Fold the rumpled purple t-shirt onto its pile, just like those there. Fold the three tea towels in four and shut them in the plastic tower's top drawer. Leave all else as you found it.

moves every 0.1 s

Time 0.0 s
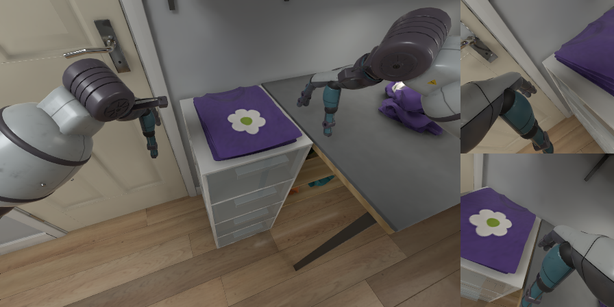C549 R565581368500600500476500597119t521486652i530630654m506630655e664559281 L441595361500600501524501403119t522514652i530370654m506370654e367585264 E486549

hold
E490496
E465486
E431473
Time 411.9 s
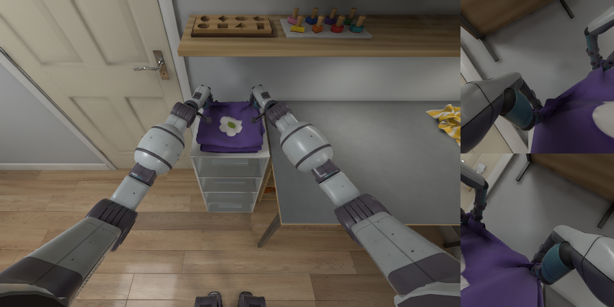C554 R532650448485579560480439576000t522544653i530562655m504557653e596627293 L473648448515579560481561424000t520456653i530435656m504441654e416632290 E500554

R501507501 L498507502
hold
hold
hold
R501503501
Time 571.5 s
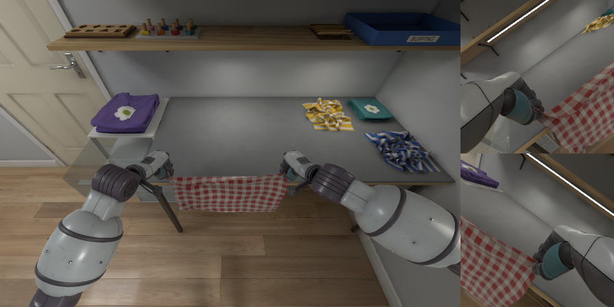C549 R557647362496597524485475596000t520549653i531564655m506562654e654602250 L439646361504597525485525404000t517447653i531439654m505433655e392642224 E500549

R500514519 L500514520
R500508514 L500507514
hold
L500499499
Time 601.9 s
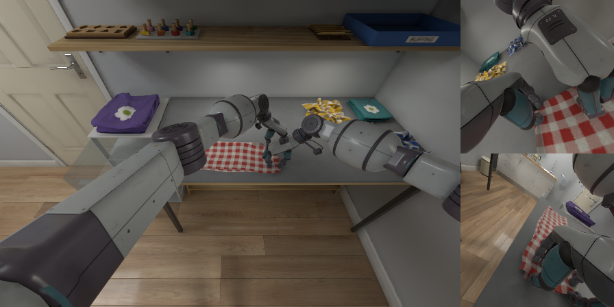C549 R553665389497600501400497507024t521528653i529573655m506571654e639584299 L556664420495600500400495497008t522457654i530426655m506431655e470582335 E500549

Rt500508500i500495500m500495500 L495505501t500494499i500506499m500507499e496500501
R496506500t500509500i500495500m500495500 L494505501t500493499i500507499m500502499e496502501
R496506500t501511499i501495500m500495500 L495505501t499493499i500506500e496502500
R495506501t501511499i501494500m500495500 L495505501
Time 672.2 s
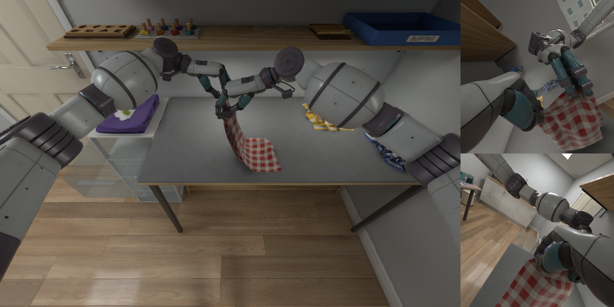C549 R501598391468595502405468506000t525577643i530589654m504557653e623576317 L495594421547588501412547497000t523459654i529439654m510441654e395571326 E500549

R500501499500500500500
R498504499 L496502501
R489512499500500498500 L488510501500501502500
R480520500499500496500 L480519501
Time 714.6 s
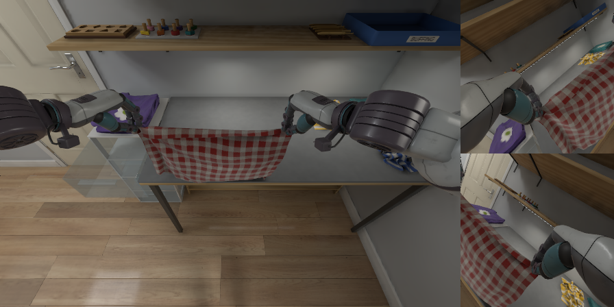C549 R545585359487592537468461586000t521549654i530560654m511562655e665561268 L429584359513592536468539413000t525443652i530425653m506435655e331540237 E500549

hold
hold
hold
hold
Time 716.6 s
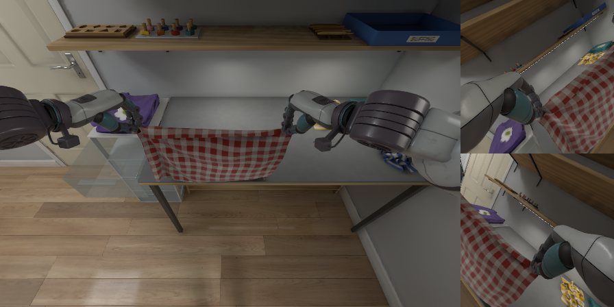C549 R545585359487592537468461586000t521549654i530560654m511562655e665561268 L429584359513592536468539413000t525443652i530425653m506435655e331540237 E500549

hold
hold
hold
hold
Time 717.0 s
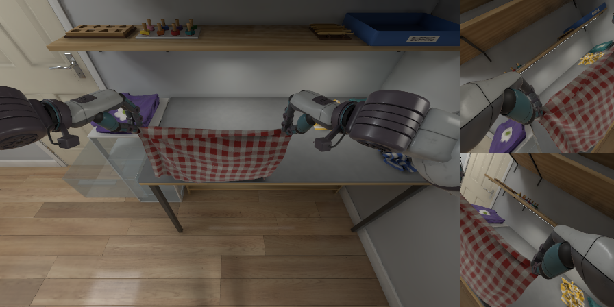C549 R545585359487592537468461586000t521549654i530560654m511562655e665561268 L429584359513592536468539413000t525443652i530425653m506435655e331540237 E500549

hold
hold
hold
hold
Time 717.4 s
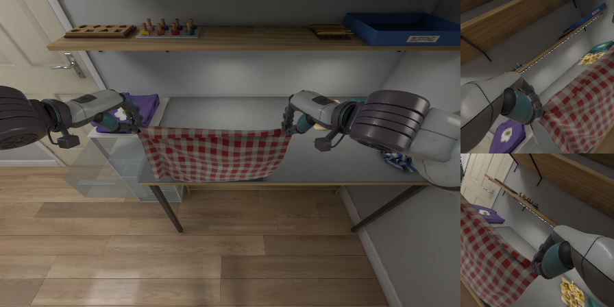C549 R545585359487592537468461586000t521549654i530560654m511562655e665561268 L429584359513592536468539413000t525443652i530425653m506435655e331540237 E500549

hold
hold
hold
hold
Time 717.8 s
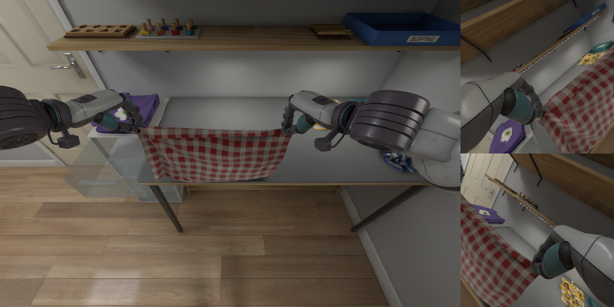C549 R545585359487592537468461586000t521549654i530560654m511562655e665561268 L429584359513592536468539413000t525443652i530425653m506435655e331540237 E500549

hold
hold
hold
hold
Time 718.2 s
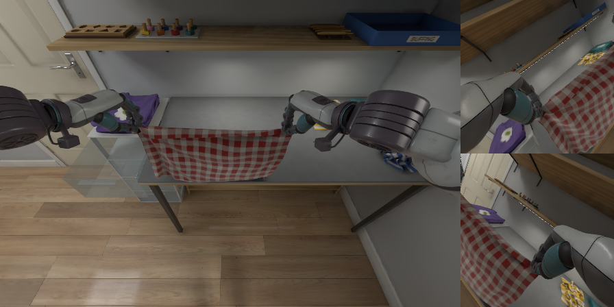C549 R545585359487592537468461586000t521549654i530560654m511562655e665561268 L429584359513592536468539413000t525443652i530425653m506435655e331540237 E500549

hold
hold
hold
hold
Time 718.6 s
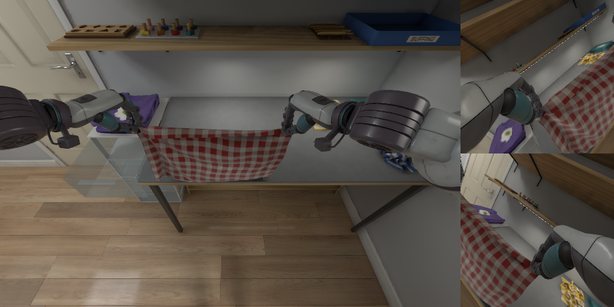C549 R545585359487592537468461586000t521549654i530560654m511562655e665561268 L429584359513592536468539413000t525443652i530425653m506435655e331540237 E500549

hold
hold
hold
hold
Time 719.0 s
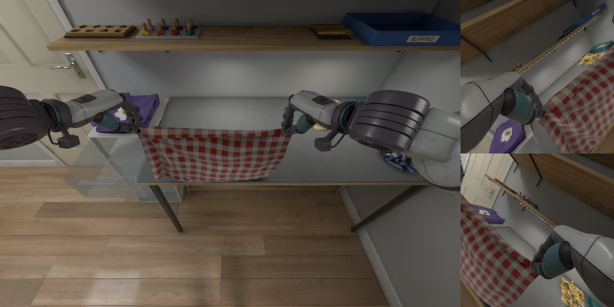C549 R545585359487592537468461586000t521549654i530560654m511562655e665561268 L429584359513592536468539413000t525443652i530425653m506435655e331540237 E500549

hold
hold
hold
hold
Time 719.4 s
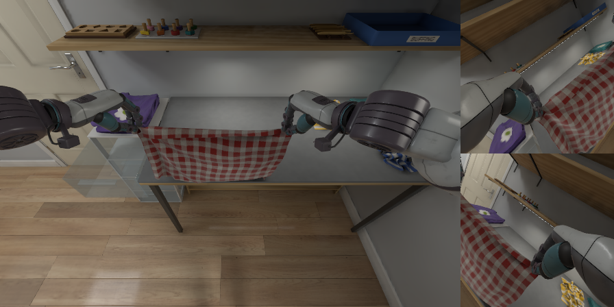C549 R545585359487592537468461586000t521549654i530560654m511562655e665561268 L429584359513592536468539413000t525443652i530425653m506435655e331540237 E500549

hold
hold
hold
hold
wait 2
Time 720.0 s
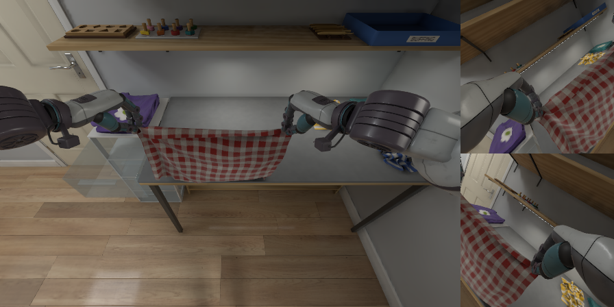C549 R545585359487592537468461586000t521549654i530560654m511562655e665561268 L429584359513592536468539413000t525443652i530425653m506435655e331540237 E500549

hold
hold
hold
hold
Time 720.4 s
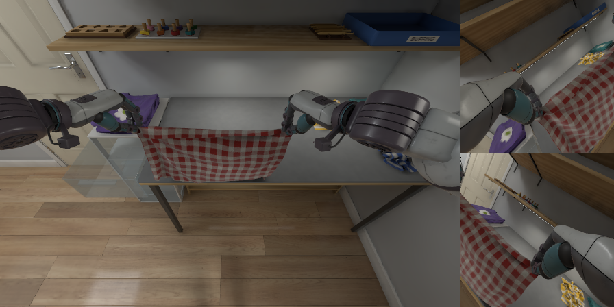C549 R545585359487592537468461586000t521549654i530560654m511562655e665561268 L429584359513592536468539413000t525443652i530425653m506435655e331540237 E500549

R500490499497497499500e501489503 L499490499498502501500
R500479498495494498500 L499479498495505502500
R501473497494493497500 L499473497494507502500
R501478496494494497500 L500477496494507502500
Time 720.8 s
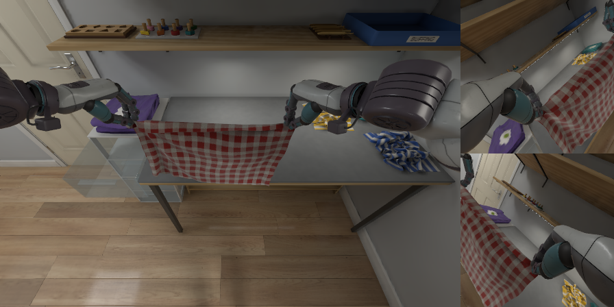C549 R545577358487595529460468586000t521549654i530560654m511562655e666556270 L429576358513595529461532414000t525443652i530425653m506435654e331539237 E500549

R500489494496496499500 L500489494496504501500
R500502491 L500503491
R500509489 L500509489
R501509489 L500509489
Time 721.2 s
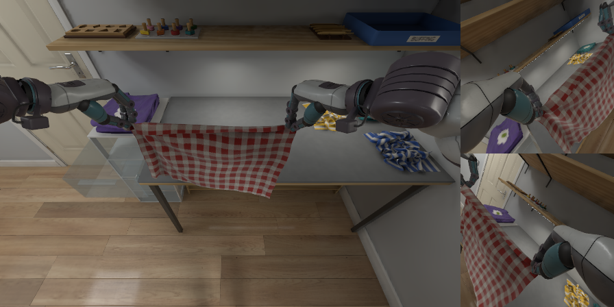C549 R545577354487595527458470586000t521549654i530560654m511562655e666555269 L429576354513595527459530414000t525443652i530425653m506435654e330538235 E500549

R501513492 L500513493
R500517497 L500517496
R499520500 L500520499
R500520500 L500521500
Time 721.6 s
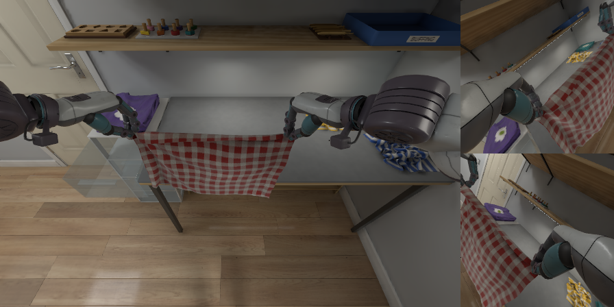C549 R545585353487595527458470586000t521549654i530560654m511562655e667556266 L429584352514595527459530414000t525443652i530425653m506435654e330537233 E500549

R500521499 L500521500
R500521499 L500520499
R500521500 L500520499
R500520500 L500521500
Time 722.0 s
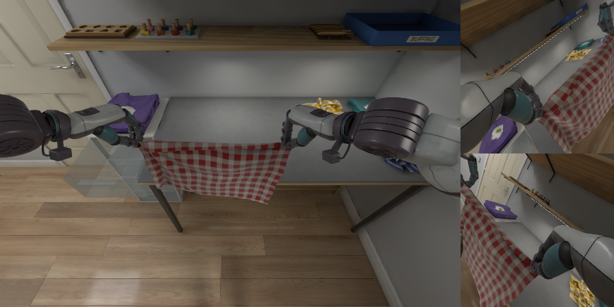C549 R545593353487595527458470586000t521549654i530560654m511562655e667559264 L429592352514595527459530414000t525443652i530425653m506435654e330539234 E500549

R500521500 L500521500
R500521500e500503497 L499521500
R500521499 L499521499
R500520499 L500521499
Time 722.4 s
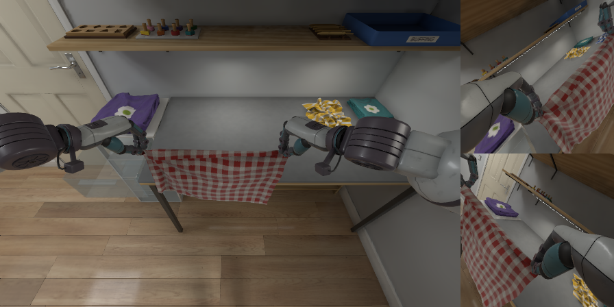C549 R545603353487596527458470586000t521549654i530560654m511562655e667562263 L429602352513595526459530414000t525443652i530425653m506436654e330540235 E500549

R500521500499501500500 L500521500499499501500
R500521502498503499500 L500521502498497501500
R500522503498504499500 L501522503498496501500
R500522502498503499500 L501522502498497501500
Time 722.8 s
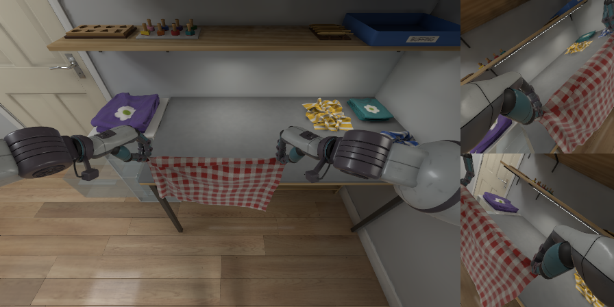C549 R545612353489596525461473588000t521549654i530560654m511562655e666566264 L429611353511596524462527411000t525443652i530425653m506436654e331544238 E500549

R500520502498503499500 L500520501498497501500
R500520501498503499500 L500520501498497501500
R500521501498504499500 L500521502498496501500e502507511
R500522502498504499500 L500522502498496501500e502506511
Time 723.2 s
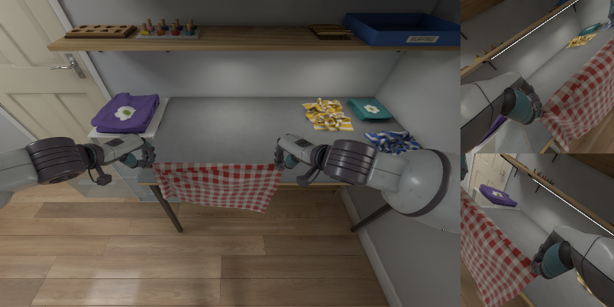C549 R545621354491597522466476591000t521549654i530560654m511562655e664571265 L429620353509597522466524409000t525443652i530425653m506436654e332547242 E500549

R499521502498503499500 L500520502499497501500
R500520503499503499500 L500521502498497501500
R500522501498504499500e495510505 L500521501498497501500
R499520501498503499500 L501520501498497501500
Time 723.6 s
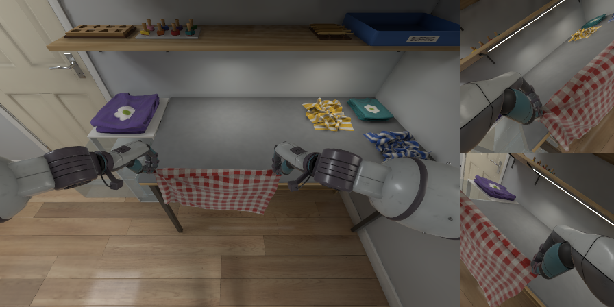C549 R545630354493598520470479593000t521549654i530560654m511562655e661576267 L429629354507598519470521407000t525443652i530425653m506436654e333550246 E500549

R500511501499502499500 L500512501499498501500
R501504501
hold
hold
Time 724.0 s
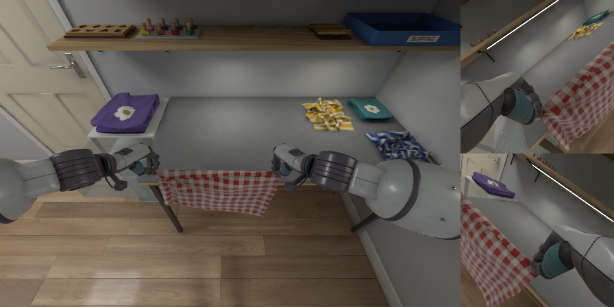C549 R545632355494598519471480594000t521549654i530560654m511562655e661578268 L429631354506598519471520406000t525443652i530425653m506436654e333552247 E500549

hold
hold
hold
hold
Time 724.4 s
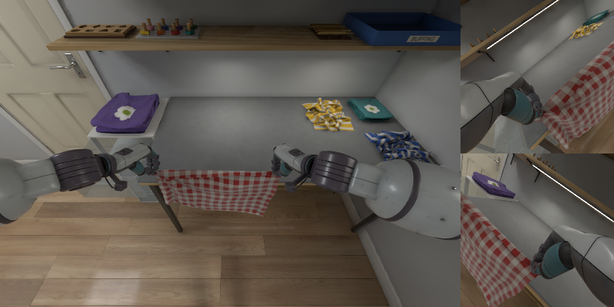C549 R545632355494598519471480594000t521549654i530560654m511562655e661578268 L429631354506598519471520406000t525443652i530425653m506436654e333552247 E500549

hold
hold
hold
hold
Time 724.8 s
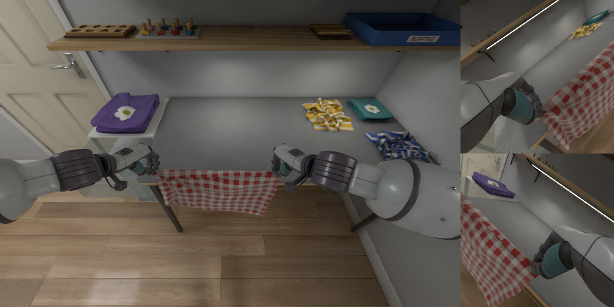C549 R545632355494598519471480594000t521549654i530560654m511562655e661578268 L429631354506598519471520406000t525443652i530425653m506436654e333552247 E500549

hold
R500511505499501500500 L500511503499498500500
R500522510498503499500 L500523507498497501500
R499529512497504499500 L501529509498496501500
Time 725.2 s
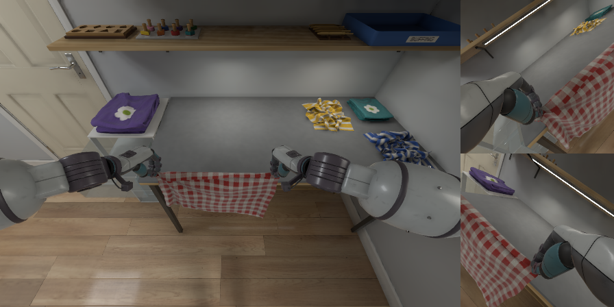C549 R545638357495598517473482595000t521549654i530560654m511562655e659580269 L429637356505598517474518405000t525443652i530425653m506436654e334555250 E500549

R500527513498504499500 L500527510498496501500
R500527513498504500500 L500527508498496501500
R500525512498504500500e490512508 L500525508498497500500
R499519515499503499500 L500519511498497500500
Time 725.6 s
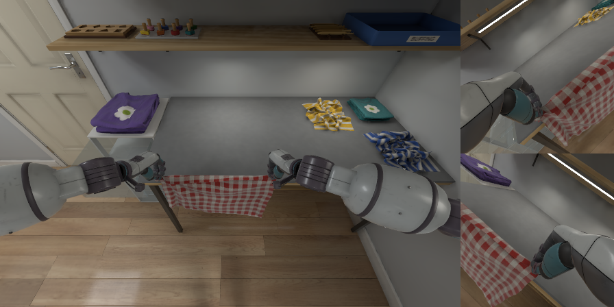C549 R545649363497599514478486597000t521549654i530560654m511562655e655587272 L429648360504599514479515403000t525443652i530425653m506436654e337562255 E500549

R500512520499503499500 L500512517499496501500e507508517
R500509522499503500500 L501509519499496501500
R501509523499504500500 L500508520499497501500
R500508522498504500500 L501508519499497500500
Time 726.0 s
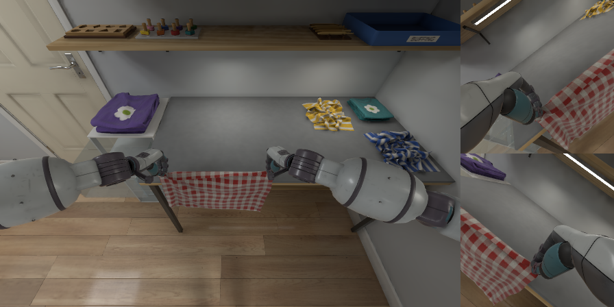C549 R545654372498599512483488598000t521549654i530560654m511562655e650591277 L429652368503599512483512402000t525443652i530425653m506436654e340566262 E500549

R500508522498503499500 L500508519499496500500
R499508522499503499500 L500509519498496501500
R500509522499503500500e489505514 L500509520498497501500
R500505525500503500500e490502514 L500505523
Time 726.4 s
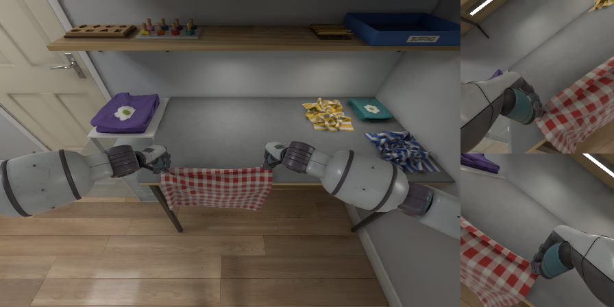C549 R545657381499600510487490599000t521549654i530560654m511562655e645593283 L429656376502600509488509401000t525443652i530425653m506436654e343570269 E500549

R501502527 L500502526500499500500
R500500528 L500500528501499500500
R501501528500501500500 L500502527
R500501528 L500501528
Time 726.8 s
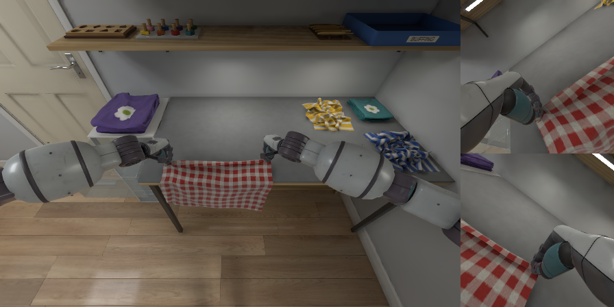C549 R545657393499600510489490599000t521549654i530560654m511562655e640595289 L429657388502600510489510401000t525443652i530425653m506436654e347573276 E500549

R501501528 L500500528500499500500e510502518
R500501528 L500501528e510501518
R500500529501501500500 L501500528501499500500e511503517
R500501528 L500501527e512504516
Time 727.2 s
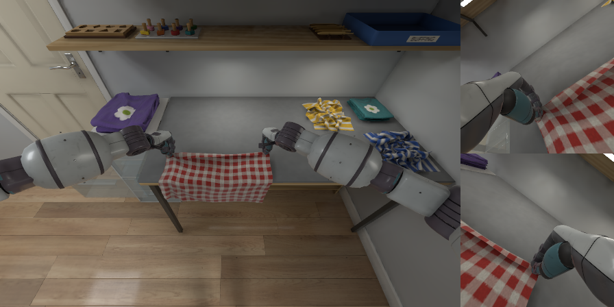C549 R545658405499600510490490599000t521549654i530560654m511562655e635595295 L429657400502600509490510401000t525443652i530425653m506436654e352574283 E500549

R501501528 L500501527e512504517
R500500528500501500500 L500501528501499500500e513503517
R500502528 L500502528
R500499529501501500500 L500499529
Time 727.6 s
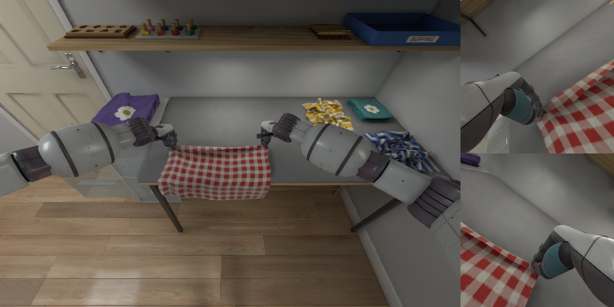C549 R545658418499600509490491599000t521549654i530560654m511562655e629595302 L429657412502599510491510401000t525443652i530425653m506436654e357575291 E500549

R501502527e487498515 L500502527500499500500
R500502527501501500500 L501502527
R500499527 L500500526
R500499517 L500499516
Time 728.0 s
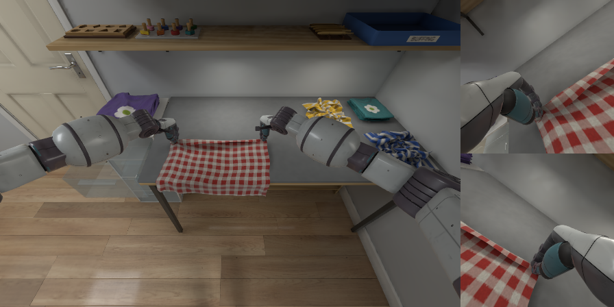C549 R545658428499600509492490599000t521549654i530560654m511562655e622594307 L429658423502600510492510401000t525443651i530425653m506436654e363576298 E500549

L500500505
hold
hold
R500500500
